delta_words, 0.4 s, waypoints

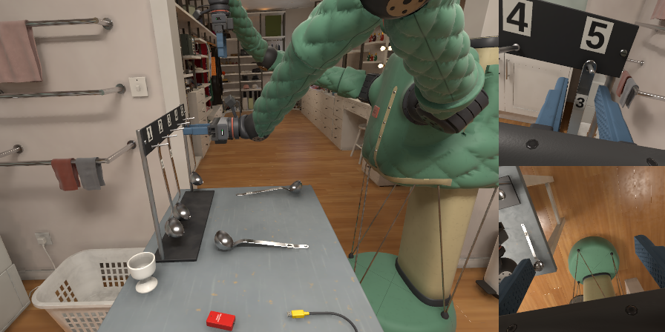R -95 -40 1062, 0 100 0, 1 0 100, 110. L -190 176 798, -100 0 -1, -1 0 100, 31. Camera 405, -1 35 94, 100 4 0

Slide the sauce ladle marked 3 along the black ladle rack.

R right 0 tipaway 0 L left 1 tipaway 0 close 31
